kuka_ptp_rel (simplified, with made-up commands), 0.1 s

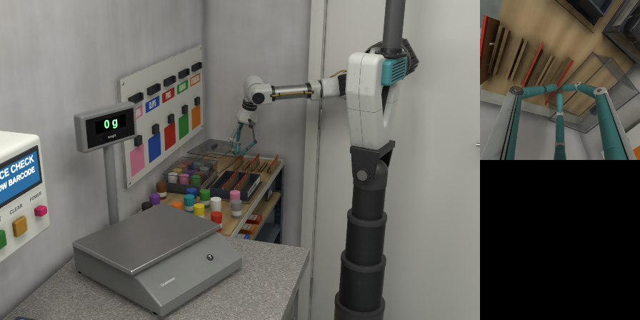R joints 55 43 -67 90 54 -76 27, 678 -285 68, 26 -1 -97, 93 29 24, 13, tips 0 -14 199, 11 6 199, -11 6 199. Torso joints 505. Base. Camera -603 1605 878, 52 -78 -35, -83 -56 0

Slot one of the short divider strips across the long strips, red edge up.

PTP_REL {A1 -0.42, A2 -0.07, A3 -0.10, A4 -0.26, A5 -0.30, A6 0.50, A7 -0.01}
GRIP(2.9)
SET_thumb({thumb_x 0.0, thumb_y 6.9, thumb_z -2.4})
SET_index({index_x -8.9, index_y -4.3, index_z -3.3})
SET_middle({middle_x 8.9, middle_y -5.3, middle_z -3.3})
